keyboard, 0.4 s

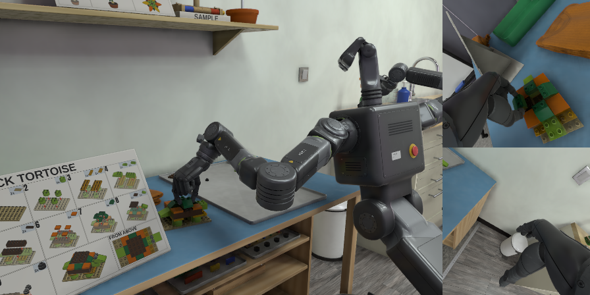R 677 250 1690, 0 100 0, -58 0 81, 96, tips 15 -12 123, 21 106 124, 4 106 125, -13 107 122, -28 104 102. L -108 426 1099, 0 100 0, 90 0 44, 13, tips 14 -29 124, 14 -69 125, 6 -45 63, -10 -43 56, -22 -42 51. Base. Camera 1254, 0 23 97, 100 0 0

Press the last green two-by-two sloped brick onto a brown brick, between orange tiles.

L> w2 x13
